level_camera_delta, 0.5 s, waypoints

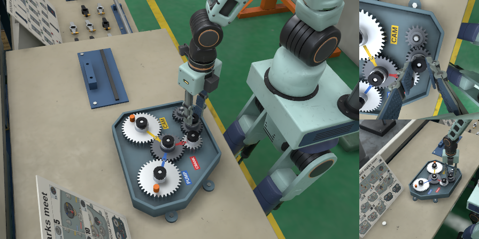R 90 727 653, 0 100 0, 71 -1 70, 31. Base. Camera 828, 5 75 65, 100 -7 0

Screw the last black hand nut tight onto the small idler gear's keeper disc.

R500500500500500500487
